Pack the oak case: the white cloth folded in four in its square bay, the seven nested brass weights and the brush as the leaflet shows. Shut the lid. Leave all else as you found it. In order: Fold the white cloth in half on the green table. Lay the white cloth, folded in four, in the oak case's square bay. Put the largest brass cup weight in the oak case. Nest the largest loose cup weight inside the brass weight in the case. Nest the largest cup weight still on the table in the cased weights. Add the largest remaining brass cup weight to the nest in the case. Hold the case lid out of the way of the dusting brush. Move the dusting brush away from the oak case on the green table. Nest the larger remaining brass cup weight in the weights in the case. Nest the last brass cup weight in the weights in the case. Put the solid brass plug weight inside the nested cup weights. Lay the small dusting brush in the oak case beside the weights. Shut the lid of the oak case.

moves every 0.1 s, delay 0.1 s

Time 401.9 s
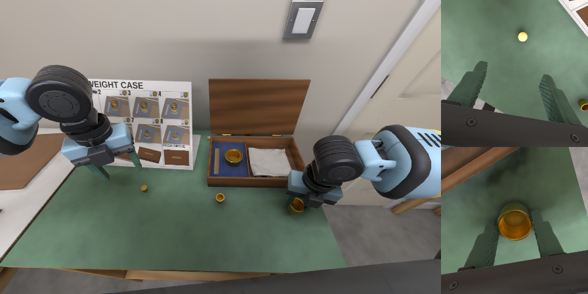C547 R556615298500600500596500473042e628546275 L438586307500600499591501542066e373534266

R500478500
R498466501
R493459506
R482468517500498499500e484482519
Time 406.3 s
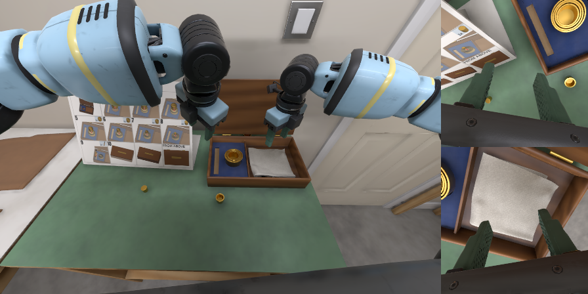C547 R548591343502600505581496559059e605537294 L488570332488594531566531432050e419521291

R550493502501470497500e529497478 L526484525504525506500
R550492503501470498500e528497477 L528480532503522505500e528491501
R550492503501470498500e526499476 L525476539503520504500
R550493502501470498500e523500477 L519472543504519504500
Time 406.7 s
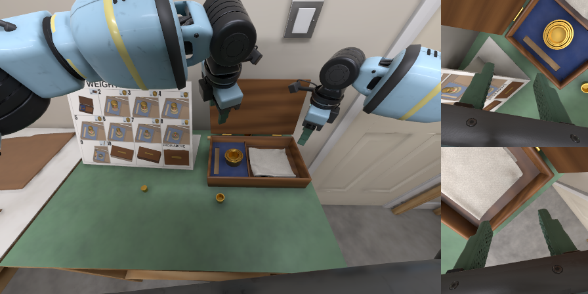C547 R570588344502600508547492588059e619536284 L499562344493592540534540415050e430518292

R549494502501471498500e521501477 L511473545504519504500
R547493502501472498500 L505473544504519504500
R539494502501476498500 L501477537503516503500
R529496501500482498500 L500483528502512503500
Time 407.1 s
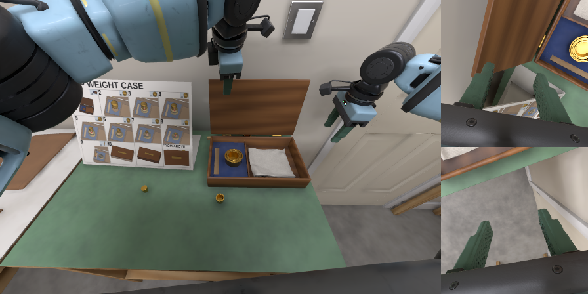C547 R591585345501599510506490599059e628536274 L504551363499589545507545411050e443516292

R515497501500491499500 L500490516502507502500
R504499500500497500500
hold
hold
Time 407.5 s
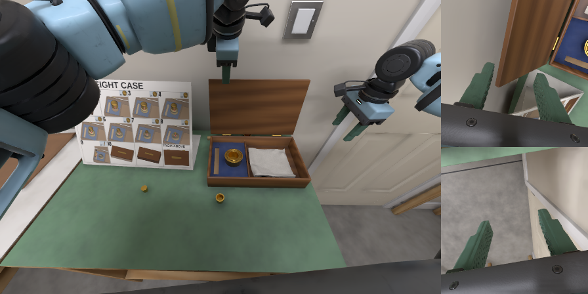C547 R596584345500599510494490599059e630537271 L504547368501588547498547412050e449516291

R500500500500500500466 L493508507
L487516514
L485521517
L487521517
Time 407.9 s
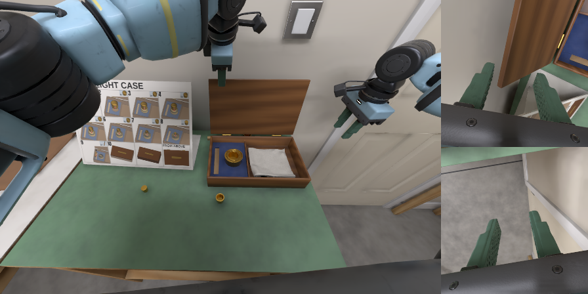C547 R596584345500599510494490599030e630537271 L501552372501588547498547412050e447518292

L492521514
L498520512
L500517509
L500512505
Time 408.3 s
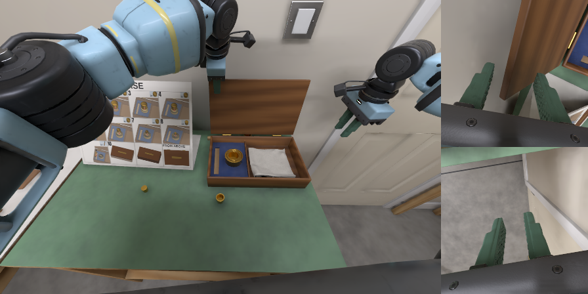C547 R596584345500599510494490599025e630537271 L498561378501588547498547412050e448524293

L500505493502500500500
R500500500 L500499481503500500500e468491501
L498496473504500500500
L498498469504500500500
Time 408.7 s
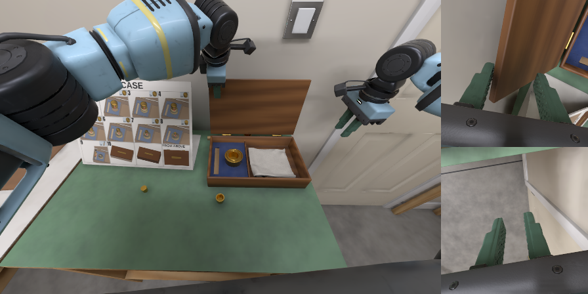C547 R596584345500599510494490599025e630537271 L498562373501587550498550413051e443524294

L499500465505500500500
L500503461505500500500
L500507459505500500500
L499510460506500500500e478494495
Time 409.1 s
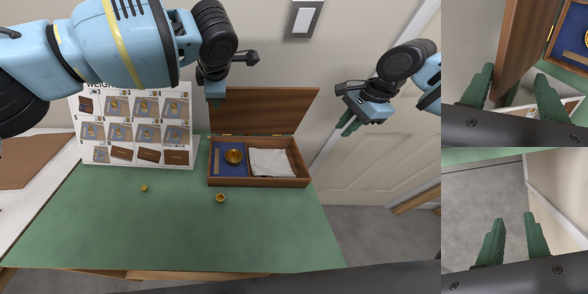C547 R596584345500599510494490599025e630537271 L498562357502582557498557418050e428520292

L499514462506500500500
L500516463507500500500
L500522466507500500500
L500525470507500500500
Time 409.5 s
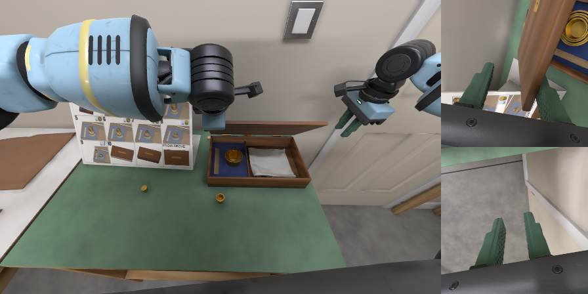C547 R596584345500599510494490599025e630537271 L497569341502576565498565424051e420519291

L500530473506500500500
R498500501 L500533476505500500500e504511504
R486501504e495497506 L500533480505500500500
R472502507500500502500 L500532483505500500500
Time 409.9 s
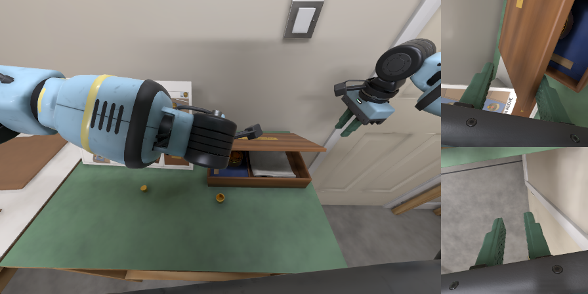C547 R596584345500599510494490599025e630537271 L497582329503570572498572430051e420523292

R460501511500500503500 L500528488504500500500
R454504513500500503500 L500525491503500500500
R450502514500500504500 L500520493503500500500
R449503513500499504500e474498525 L500518494502500500500
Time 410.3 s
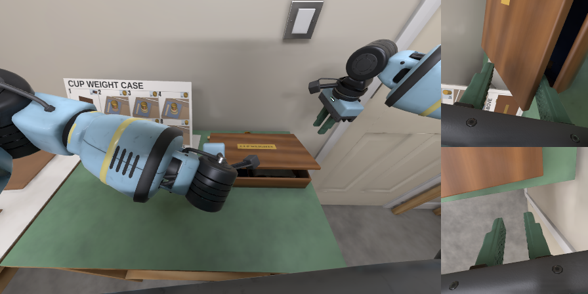C547 R578585350496599510494489599025e624536279 L497594324503565576499576435051e423531294

R450503513500499504500e472499525 L500510497
R450502514500500504500e471501523 L500503499
R450503513500500505500e469500522
R450502513500500504500 L500499500
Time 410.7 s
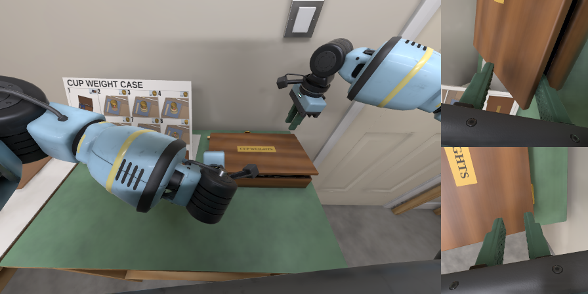C547 R556586356490599510494490599025e611536290 L497597323503564577498577436051e424534295

R450503514500500504500
R449504513500499504500
R450502513501499504500
R450502514501500504500e460501515
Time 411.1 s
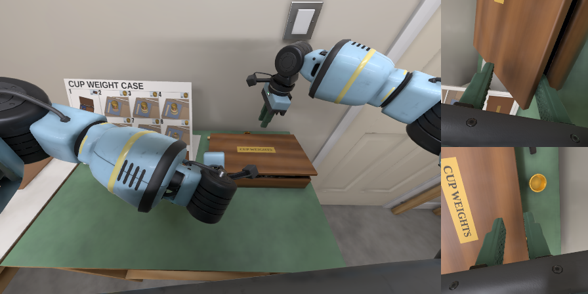C547 R534588362484598509494490599025e596538299 L497598323503564576498577436051e424534295

R450503514500500504500e457501513
R451503514500500504500e455503511
R455508516500500504500e454507508
R461514517500500503500e453510505
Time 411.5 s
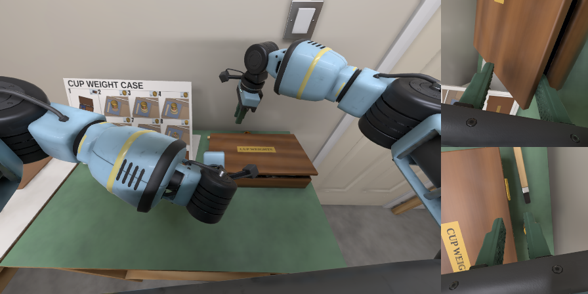C547 R513589368478597509495490599025e577538305 L497598323503564576499577436051e424534295

R475518517501500502500e462511503
R489518515
R499512510
hold
